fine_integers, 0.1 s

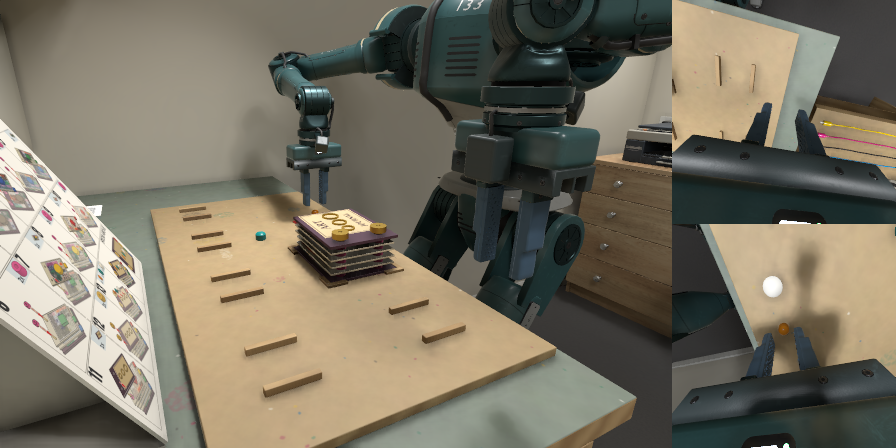R 312 -166 852, 1 0 -100, 100 0 1, 28. L 366 400 942, 0 0 -100, 1 100 0, 34. Base. Camera 664 649 1097, -42 -85 -32, -90 45 -1
31230,-16605,85207,22118,22170,53,2795,36596,39987,94214,96,31411,-78,3351,0,0,0

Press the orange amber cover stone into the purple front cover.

31262,-16510,83607,22127,22160,55,2795,36596,39973,94236,121,31414,-56,3350,-19,-6,-1
